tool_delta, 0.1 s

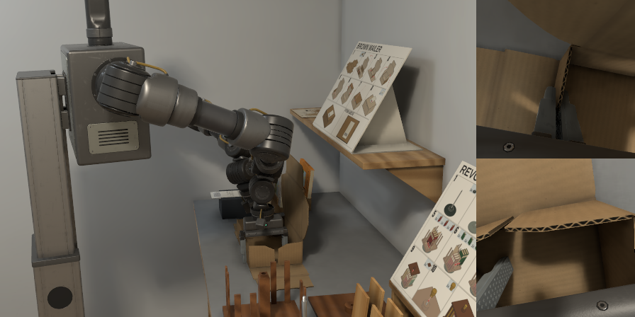R 59 698 1657, 2 100 0, -99 2 -12, 109. L 82 674 1845, 41 91 5, 12 0 -99, 3. Base. Camera 711, -1 23 97, 100 3 0

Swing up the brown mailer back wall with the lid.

R501500511496500501499 L500500510500498501497 B500500500
